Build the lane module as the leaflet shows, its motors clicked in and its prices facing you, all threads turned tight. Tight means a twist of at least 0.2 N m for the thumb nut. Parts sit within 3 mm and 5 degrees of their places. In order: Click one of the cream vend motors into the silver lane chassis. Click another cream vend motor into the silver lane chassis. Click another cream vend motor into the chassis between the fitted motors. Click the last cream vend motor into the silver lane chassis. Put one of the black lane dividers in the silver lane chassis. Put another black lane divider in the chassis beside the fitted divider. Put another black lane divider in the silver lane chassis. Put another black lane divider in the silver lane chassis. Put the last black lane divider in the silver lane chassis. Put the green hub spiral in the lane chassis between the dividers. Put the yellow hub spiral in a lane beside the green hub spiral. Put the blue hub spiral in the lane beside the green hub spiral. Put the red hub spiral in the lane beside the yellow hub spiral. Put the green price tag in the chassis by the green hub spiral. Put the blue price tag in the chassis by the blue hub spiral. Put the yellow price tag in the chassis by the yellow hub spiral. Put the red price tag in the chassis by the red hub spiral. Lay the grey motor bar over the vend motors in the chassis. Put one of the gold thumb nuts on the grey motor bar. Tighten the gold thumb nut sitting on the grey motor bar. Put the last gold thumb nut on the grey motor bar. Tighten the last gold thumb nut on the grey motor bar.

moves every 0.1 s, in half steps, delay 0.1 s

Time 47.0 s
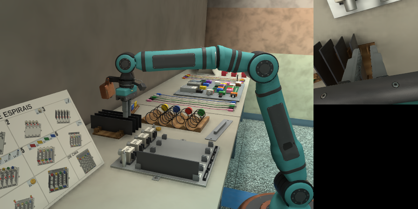C515 R466588545500600500463500407017

hold
hold
R503498499500502500500
hold
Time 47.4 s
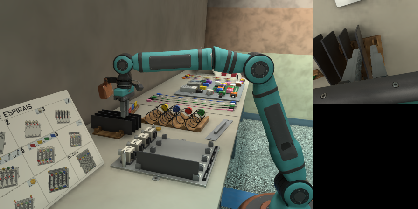C515 R463590551500600500463500407017

hold
hold
R479504515
R451514530
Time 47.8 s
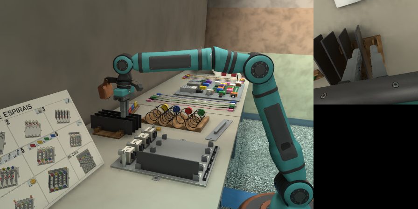C515 R463590551500600500462500407017

R422530548
R413544553
R430558545
R453566531
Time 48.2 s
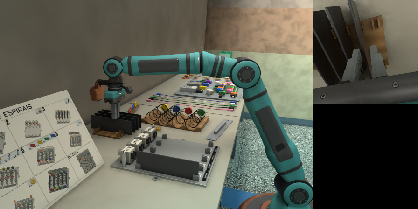C515 R450596559500600500462500407017

R479560513
R494546504
R500528500
hold
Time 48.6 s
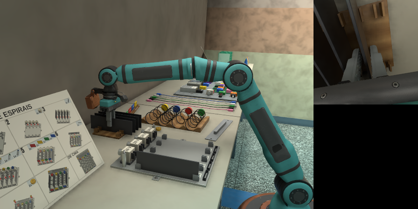C515 R446606562500600500462500407017

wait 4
R503496499
hold
hold
R503498499500500500483
hold
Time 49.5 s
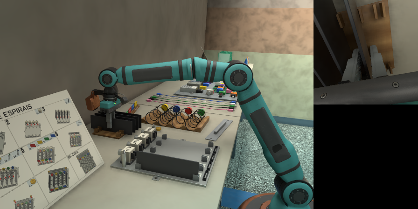C515 R446607562500600500462500407017

hold
hold
R502482501
R503452499
R512424486
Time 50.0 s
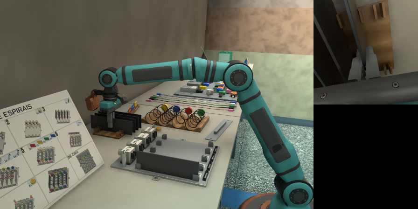C515 R446607561500600500462500407003

R532408463
R555416438
R574434418
R585456407
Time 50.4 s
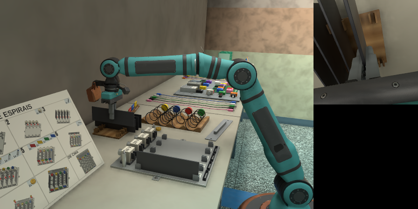C515 R450593556500600500462500407003

R588472400500498500500
R588482400
R591490399
R591494399
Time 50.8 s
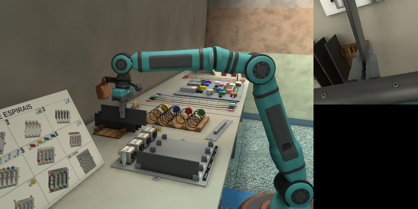C515 R462588542500600500462500407003

R591494399
R591494399
R591494399498498499500
R591494399
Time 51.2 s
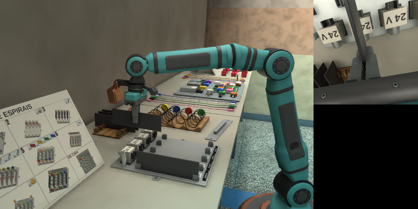C515 R479587522500600501463500407003

R591496399
R591500399
R590504401
R588514402
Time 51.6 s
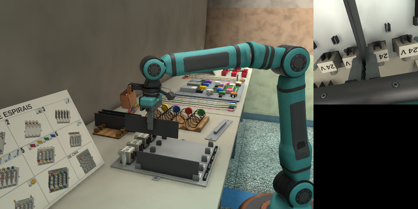C515 R494587504500600500464500407003

R587528404500498500500
R574544418
R555556440
R531550467
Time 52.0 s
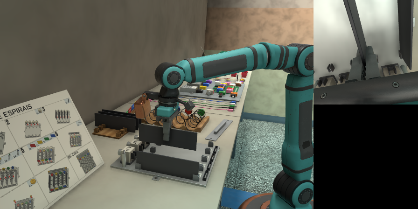C515 R509592486500600501464501407003

R514532486
hold
hold
hold
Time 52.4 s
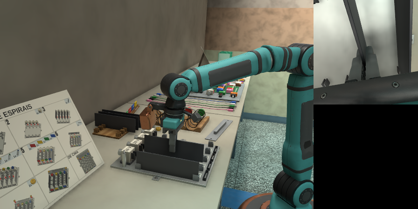C515 R513599482500600500465500407003

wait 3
R502498505
hold
hold
R502496501
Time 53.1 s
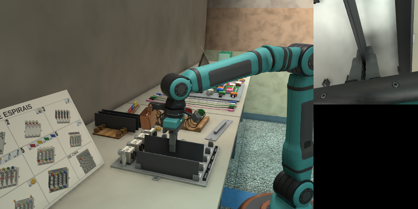C515 R513599482500600500465500407003

hold
hold
R499502502502500505500
R499506502504500512500
R499516502
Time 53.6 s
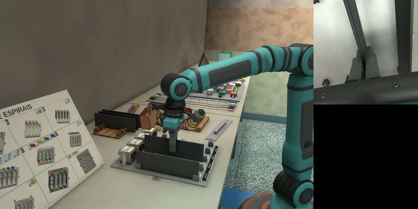C515 R512599482500600501465500407003

R503520503
R506520502
R509512499
R509506499499500497500
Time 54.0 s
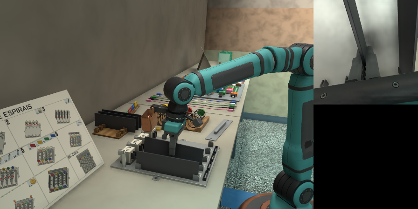C515 R512602482495600502465500407003

R504506500498500495500
R501512503497500492500
R499516502497500492500
R499516502496500494500
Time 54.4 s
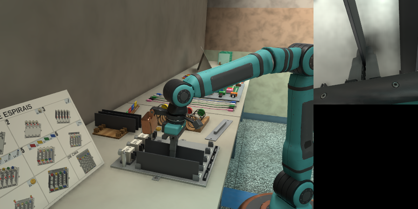C515 R513604482497600501464500407003

R499514502
hold
R502502501500500500500
R502500501
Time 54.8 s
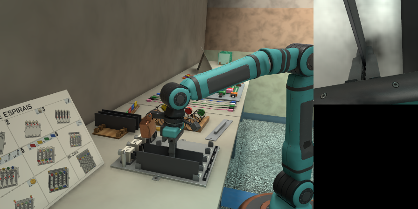C515 R513607482500600500464500407003

hold
hold
R502500501500500500514
hold
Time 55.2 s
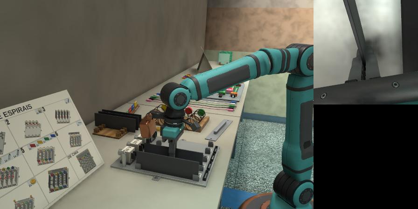C515 R513607482500600500464500407003

hold
hold
R502480501
R502452501
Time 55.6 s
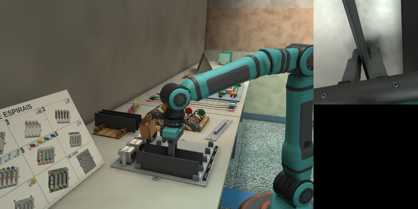C515 R512607482500600500464500407017

R495424511
R485408531
R468416556
R452438582
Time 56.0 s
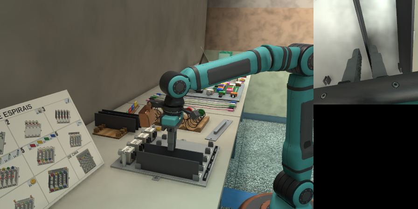C515 R511595485500600500464500407017

R440464599500502500500
R434480609
R435488612
R433490611
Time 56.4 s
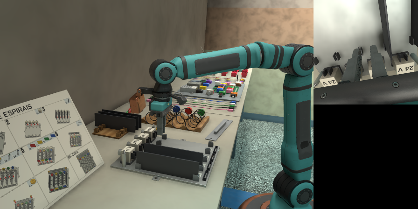C515 R502589499500600500464500407017

R433494611
R433494611502502501500
R435496612
R436494610
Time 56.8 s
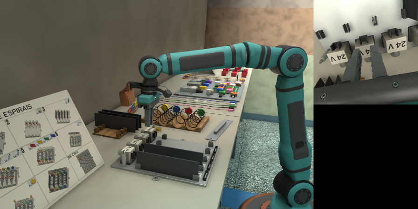C515 R489588521500600500463500407017

R434494609
R434494609
R433496611500502500500
R434498609
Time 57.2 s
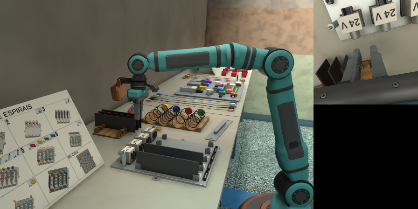C515 R478587540500600500463500407017

R440504601
R451514584
R468516558
hold
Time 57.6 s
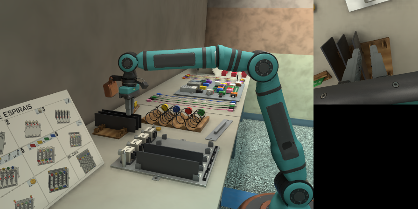C515 R467589557501600499462500407017

R496502509
hold
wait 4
R503498497
hold
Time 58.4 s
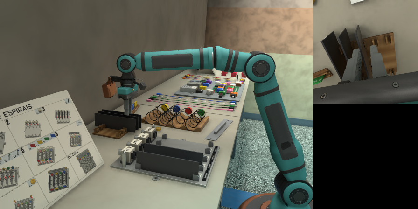C515 R466590559500600500462500407017

hold
hold
R477504514
R449514529
R420530547
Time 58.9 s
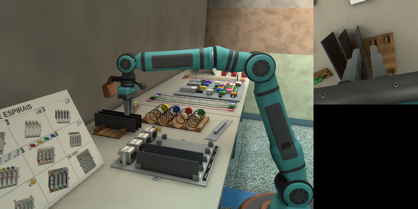C515 R466590559500600500462500407017

R413544553
R430556545
R453566531
R479560513
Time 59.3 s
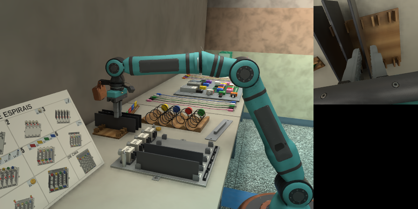C515 R452597567501600500462500407017

R494548504
R500526500
hold
hold
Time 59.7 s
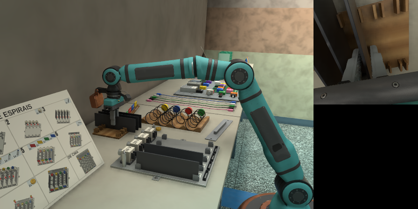C515 R449606569501600500462500407017

hold
R502496501502500501483
hold
hold
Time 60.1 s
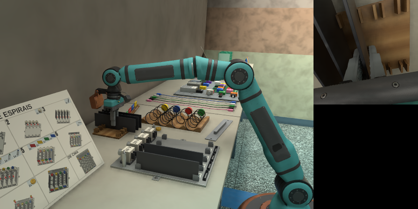C515 R449607569500600500462500407003

R503498499
R503492499
R503468499
R506440496
R524416479
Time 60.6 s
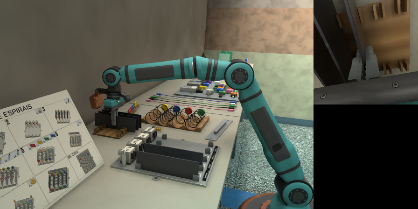C515 R449606569500600501462501407003

R544410460
R568424435
R582444421
R589466413498498499500
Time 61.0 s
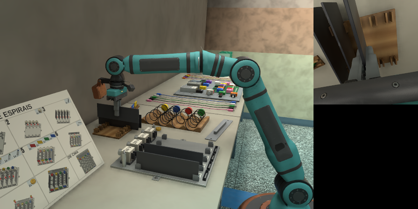C515 R455592563500600501462501407003

R593476410
R595486411
R595490409
R595494409
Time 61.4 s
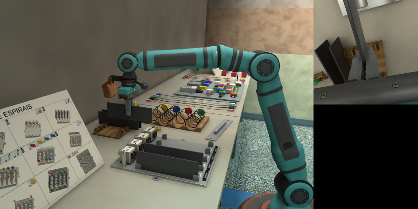C515 R470588548500600500463500407003

R595494409
R595494409
R595494409500498500500
R595496409
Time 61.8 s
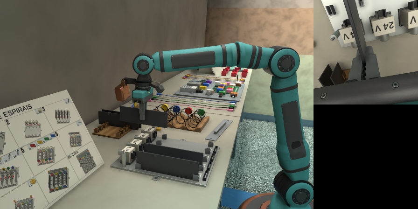C515 R486587532500600500463500407003

R595498409
R595502411
R595510411
R593524415
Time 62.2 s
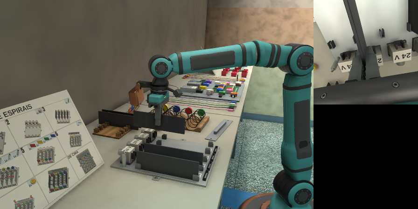C515 R502587516500600501464501407003

R586538421
R566550438
R544554460
R523540481
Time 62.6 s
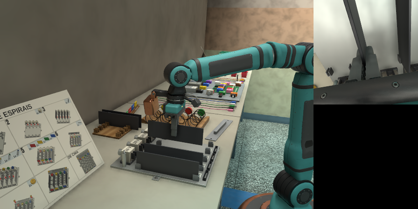C515 R517593502500600501464501407003

R509520493
hold
hold
hold
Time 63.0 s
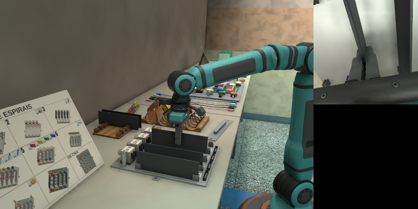C515 R519599499500600500464500407003

hold
hold
R503496503
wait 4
R499502502501498507500
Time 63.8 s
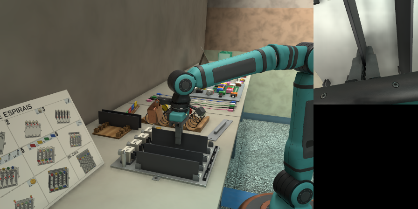C515 R519599499500600500464500407003

R499508502504498512500
R499516502504498512500
R501520503
R504520500
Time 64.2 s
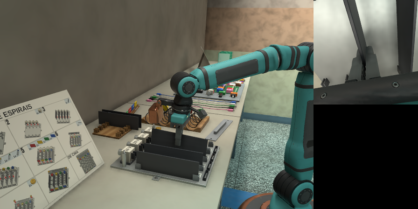C515 R519601499495600502465500406003

R509514499
R509508499499500497500
R506506500498500495500
R502512501497500492500
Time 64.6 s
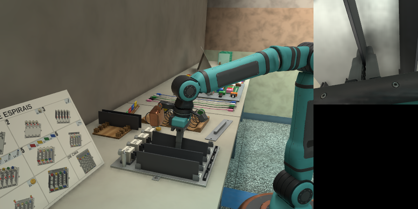C515 R519603499495600502465500406003

R499516502497500490500
R499516502
R499514502
R502508501498500499500
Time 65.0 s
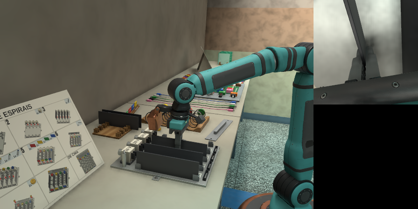C515 R519606499500600501465500406003

R502502501
hold
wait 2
R502500501500500500514
hold
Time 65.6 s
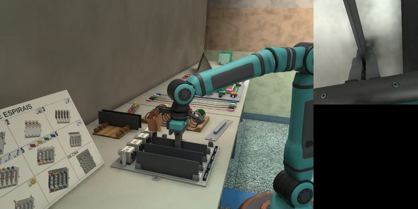C515 R519607499500600500465500406003

hold
hold
R502492501
R502464501
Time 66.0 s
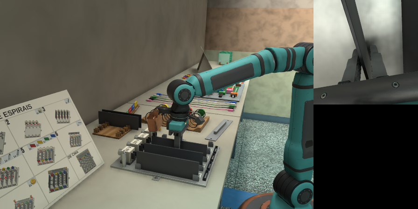C515 R519607499500600500465500406017

R498434504
R486410523
R469408545
R446428573
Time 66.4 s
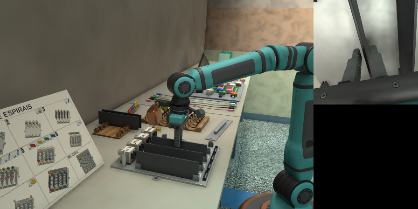C515 R518599500500600500465500406017

R432452593500502500500
R422476606
R421486610
R421492610
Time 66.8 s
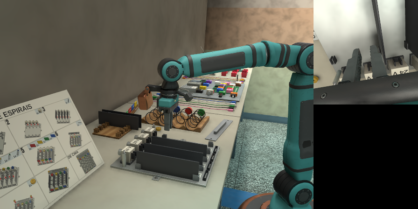C515 R508589514500600499464500407017

R421494610
R421494610502502501500
R421494610
R421494610
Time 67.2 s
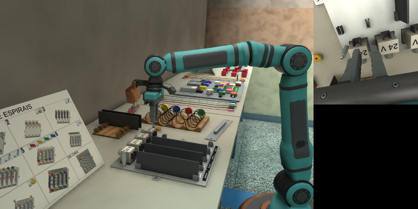C515 R496588531501600499464499407017

R421494608
R419496608
R423500605
R433508591
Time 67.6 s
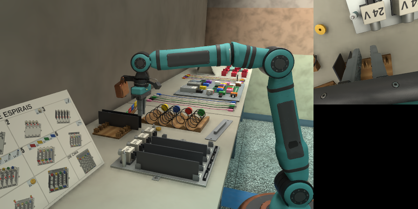C515 R480587552501600500463500407017

R448516574501502503500
R469512544
hold
R498498504
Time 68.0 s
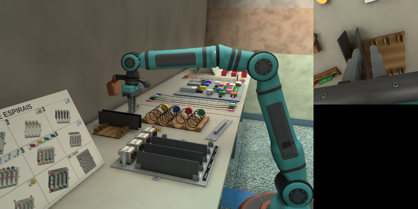C515 R470590566500600500462500407017

hold
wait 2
R503498499
R503498497
hold
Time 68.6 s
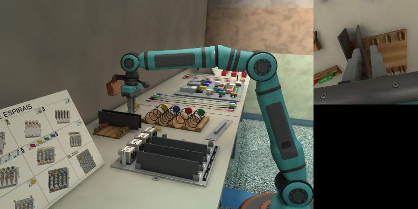C515 R469590567500600500462500407017

R502498496
hold
hold
hold
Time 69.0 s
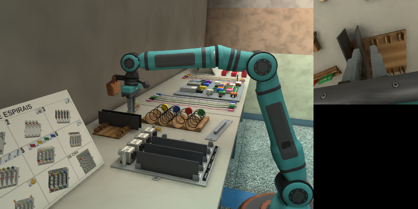C515 R469590566500600500462500407017

R479504515
R451514530
R422530548499500497500
R413544553
R428558544
